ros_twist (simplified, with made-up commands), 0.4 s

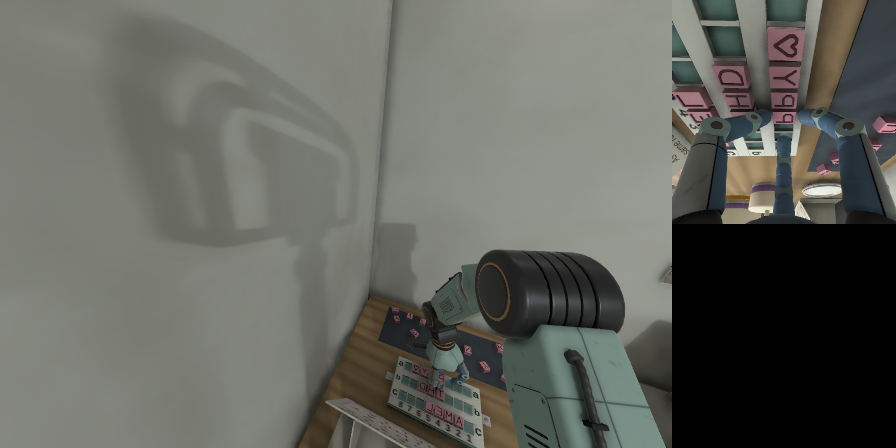R 440 -150 36, -10 -20 -97, 52 -85 12, 34, tips 0 -25 146, 23 14 146, -19 11 145. Base. Camera 65 203 742, 90 -7 -44, -7 -100 0

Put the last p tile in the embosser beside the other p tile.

twist: {linear: {x: -0.001, y: 0.000, z: 0.012}, angular: {x: 0.00, y: 0.00, z: 0.00}}
gripper: {position: 0.037}
thumb: {thumb_x: 0.000, thumb_y: -0.006, thumb_z: 0.002}
index: {index_x: 0.000, index_y: 0.000, index_z: 0.000}
middle: {middle_x: 0.000, middle_y: 0.000, middle_z: 0.000}
cmd_vel: {linear: {x: 0.000, y: 0.000}, angular: {z: 0.000}}
